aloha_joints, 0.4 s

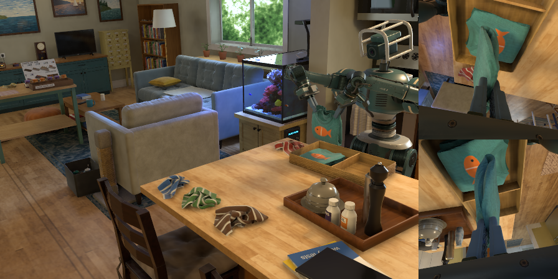R joints 109 38 -92 88 127 -73 -41, 493 -70 270, -1 57 -82, -100 -1 0, 6. L joints 103 33 -83 86 116 -82 -34, 494 57 265, 0 -47 -88, 100 0 0, 7. Torso joints 457. Base. Camera 2116 1200 843, -57 -75 -33, -79 61 -5
[1.802, 0.573, -1.444, 1.500, 2.027, -1.426, -0.589, 0.06, 1.897, 0.667, -1.606, 1.535, 2.215, -1.276, -0.721, 0.05, 0.457, 0.000, 0.000, 0.000]

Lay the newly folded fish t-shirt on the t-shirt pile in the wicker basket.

[1.789, 0.484, -1.475, 1.296, 2.028, -1.440, -0.714, 0.05, 1.860, 0.579, -1.614, 1.329, 2.226, -1.315, -0.844, 0.04, 0.458, 0.000, 0.000, 0.000]
